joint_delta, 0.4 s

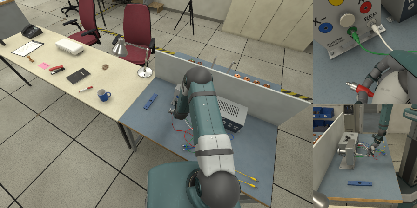R joints -3 68 106 -24 101, 596 55 103, 47 61 -64, 21 -78 -60, 1, tips 18 34 106, 19 56 108, 7 45 62. Torso joints 867. Base. Camera 13 172 1010, 59 -1 -81, -1 -100 0

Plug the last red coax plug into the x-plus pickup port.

R554470492597698499t503518489i504483488m500500500 B500500500
